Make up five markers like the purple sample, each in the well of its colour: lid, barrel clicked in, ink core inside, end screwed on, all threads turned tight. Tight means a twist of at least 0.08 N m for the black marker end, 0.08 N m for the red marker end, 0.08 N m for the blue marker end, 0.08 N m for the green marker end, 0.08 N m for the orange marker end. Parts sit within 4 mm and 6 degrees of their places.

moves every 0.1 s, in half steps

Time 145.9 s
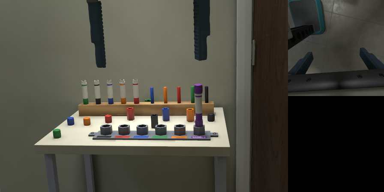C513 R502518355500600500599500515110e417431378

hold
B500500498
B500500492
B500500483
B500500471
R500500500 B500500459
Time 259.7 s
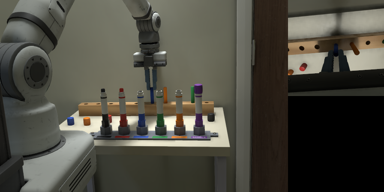C513 R503568555500600500599500485011e467458488

R500464500
R499440497
R500424493
R495418474
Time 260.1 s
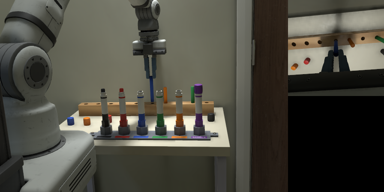C513 R503556554500600500599500485011e465454484

R492420448
R488428424
R486436412
R485444406
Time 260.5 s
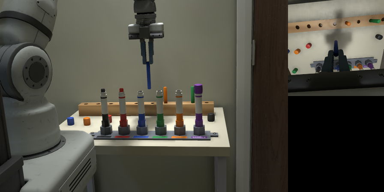C513 R500542539500600500599500485011e460443470

R484448403
R484452399
R483458398
R484464399
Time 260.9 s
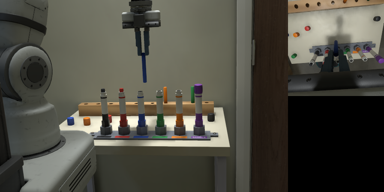C513 R497533519500600500599500485011e452434453

R484470403
R487482417
R490492433
R493504458
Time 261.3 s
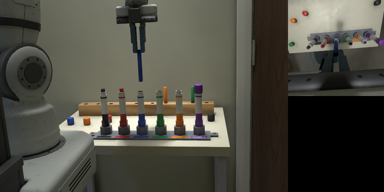C513 R495530505500600500599500485011e445430439

R496508476
R498508492
hold
hold
hold
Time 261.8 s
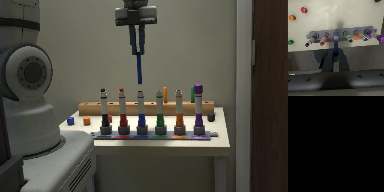C513 R494532501500600500599500485011e444430437

R500508493
R498516487
R498520487
R500518493
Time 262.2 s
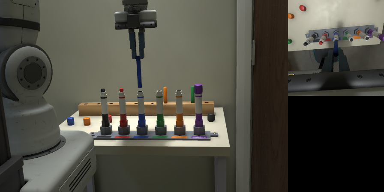C513 R494535500500600500599500485011e444430437

R499518497
R499520497
R500530500
R500542500
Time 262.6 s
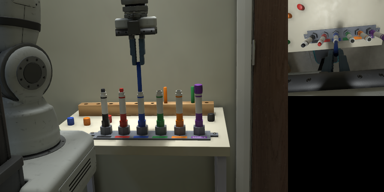C513 R494540499500600500599500485011e445430439

R500560500
R498570499
R500568500
R500556500
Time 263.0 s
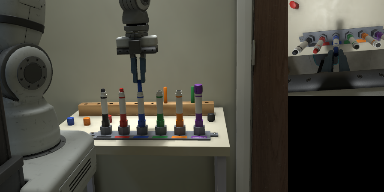C513 R494553500500600500599500485011e451432445

R500538500
R501522498
R500512500
R500506500
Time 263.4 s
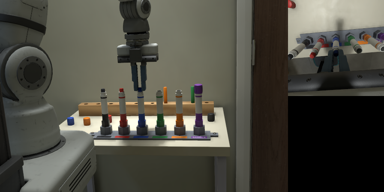C513 R494557499500600500599500485011e453433449

hold
hold
R500500500500500500510
hold
hold
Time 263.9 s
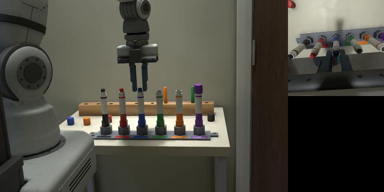C513 R494558499500600500599500485021e454433449

hold
R500496500
R500486500
R505474503500500500506
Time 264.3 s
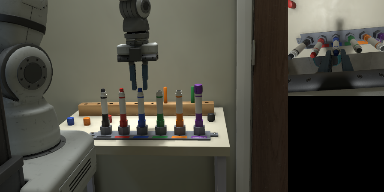C513 R494556500500600500599500485021e453433448

R517470518
R535476538
R554486561
R566492576
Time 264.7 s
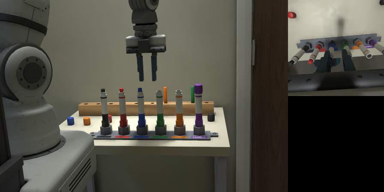C513 R502552508500600500599500485027e456434451

R572498581
R572502581
R573508580
R573510580
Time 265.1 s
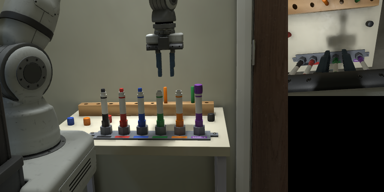C513 R516552524500600499599500485027e466442464

R573514580
R572516581
R570518578
R566520573
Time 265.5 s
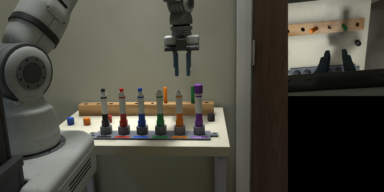C513 R531555540500600499599500485027e477454476

R552524560
R540524546
R524520529
R514516516
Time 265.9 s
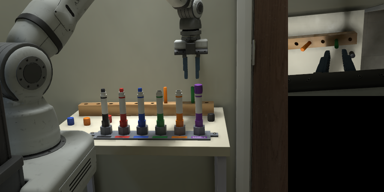C513 R538559549500600499599500485027e484464484

hold
R502502501
hold
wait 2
R500514500
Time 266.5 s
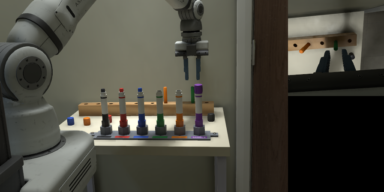C513 R539560549500600500599500485027e484465484

R498530499
R498538499
R500534500
R500524500
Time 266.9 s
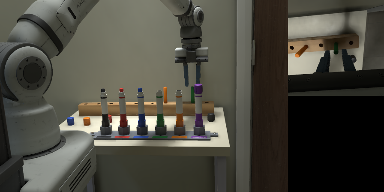C513 R538567549500600500599500485027e485467486

R500514500
hold
hold
R501500498500500500482
hold
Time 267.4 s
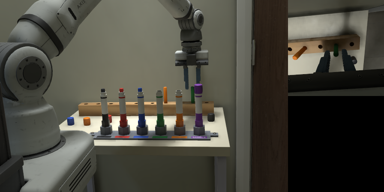C513 R538568549500600500599500485027e486468486

hold
hold
hold
hold
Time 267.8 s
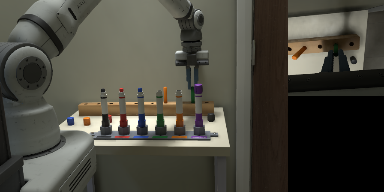C513 R539568549500600500599500485011e486468486

R500496500
R500482500500500500497
R498462499
R498438499
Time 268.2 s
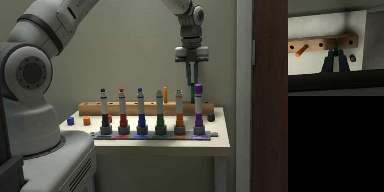C513 R538564549500600500599500485011e485467485

R496422495
R483418473
R470420449
R458428427
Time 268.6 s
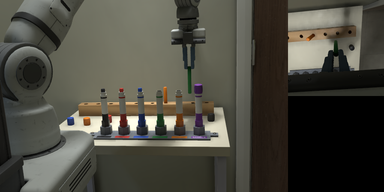C513 R534548543501600500599499485011e480457479

R449436418
R445446413
R445450410
R444454407
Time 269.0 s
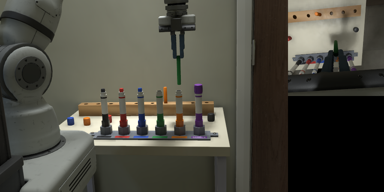C513 R524537525501600500599499484011e469443464

R444458407
R444464407
R446470411
R452482421
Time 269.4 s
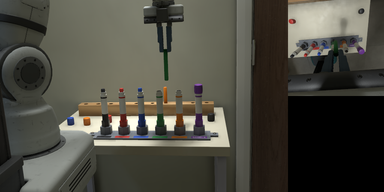C513 R514531509501600500599499484011e456434448

R461492437
R476502459
R487508478
R495508492
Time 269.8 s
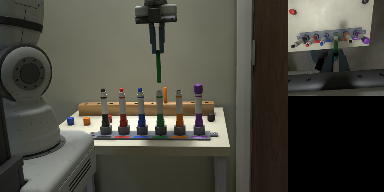C513 R508531499500600500599499485011e450431441

R499504497
hold
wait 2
R497508493
R496516488
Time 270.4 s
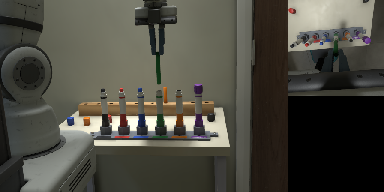C513 R508533498500600499599500485011e450431441

R498520487501500498500
R500518493
R500518496
R498520499
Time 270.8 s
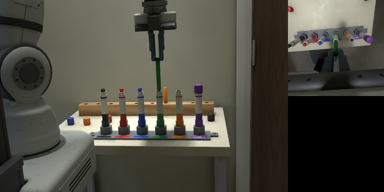C513 R508536497501600500599499485011e450431441

R500530500
R500542500
R500560500
R500570500
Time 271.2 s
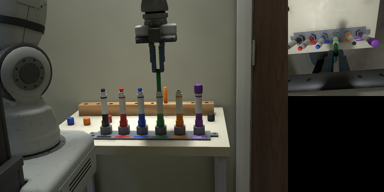C513 R508546497501600500599499485011e454432444

R500568500
R500554500
R501538498
R501524498
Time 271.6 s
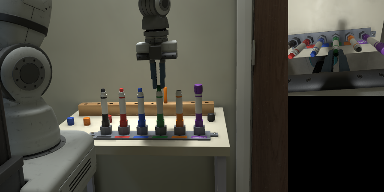C513 R508556497501600500599499485011e459435449

R500512500
R500506500
hold
R500500500
hold
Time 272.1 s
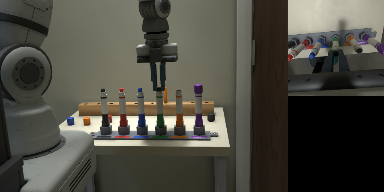C513 R508558497501600500599499485011e460435450

hold
R500500500500500500510
hold
hold
hold
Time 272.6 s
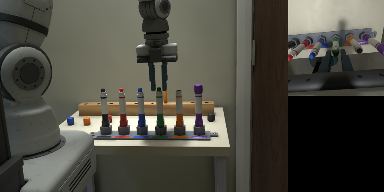C513 R508558497501600500599499485021e460435450

R500492500
R500478500
R501470514500500500506
R504470540
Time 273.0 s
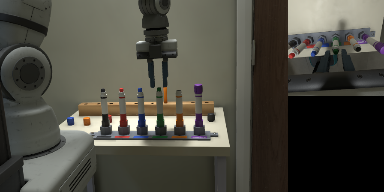C513 R508554498501600500599499484027e459434449

R509480569
R514490593
R514498604
R512504611
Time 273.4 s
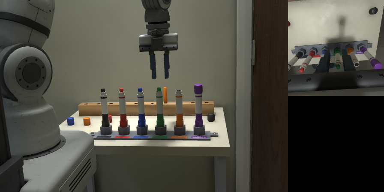C513 R510551515501600500599499485027e462438458

R512510611
R513514609
R515518605
R513522602
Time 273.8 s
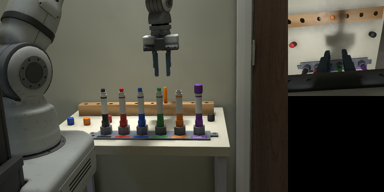C513 R513554536501600499599499485027e467447472

R511524589
R507526572502500501500
R508524549
R504520528
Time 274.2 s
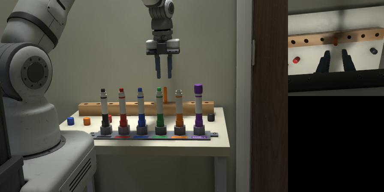C513 R514558551500600500599500484027e471456483

R502514513
hold
hold
hold
hold
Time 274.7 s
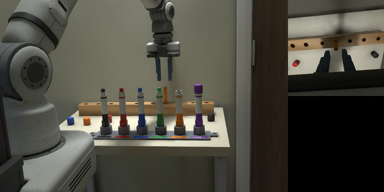C513 R515560553500600500599500484027e472457485

hold
R501514498
R501528498
R500538500
R498534499
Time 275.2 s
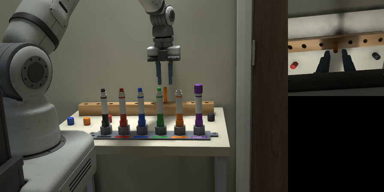C513 R515565553500600500599500484027e473459486

R498524499
R500514500
hold
R500502500
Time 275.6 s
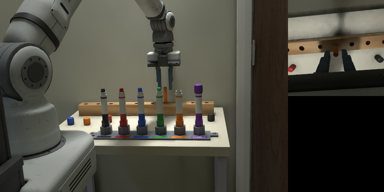C513 R515569553500600500599500484027e474460487

hold
R499498497500500500482
R500498500
hold
R500500500
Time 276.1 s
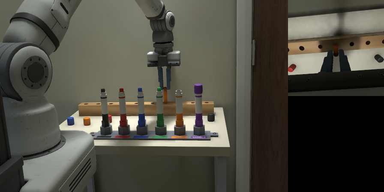C513 R515568553500600500599500484011e473460487

hold
hold
R500492500500500500497
R500474500
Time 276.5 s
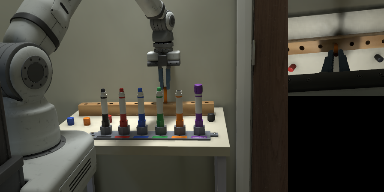C513 R515568553500600500599500484011e473460487

R500450500
R499430497
R502420482
R507418458
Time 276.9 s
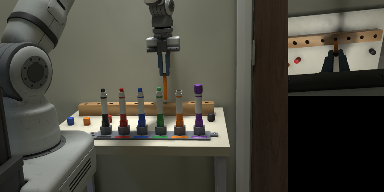C513 R515554551500600500599500484011e471455483

R509424431
R511432413
R512440404
R512446400
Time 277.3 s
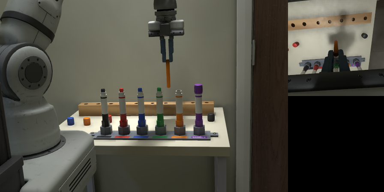C513 R517541534500600501599500484011e467444469

R513452398
R512456395
R512462395
R514466396
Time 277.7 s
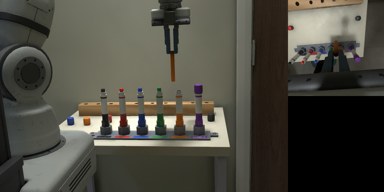C513 R520533513500600501599500485011e462437454

R512476407
R510486422
R507498443
R505506465
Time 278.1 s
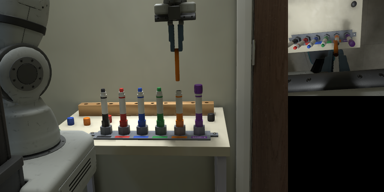C513 R521530499500600501599500485011e458433445

R503510483
R501506494
hold
hold
hold
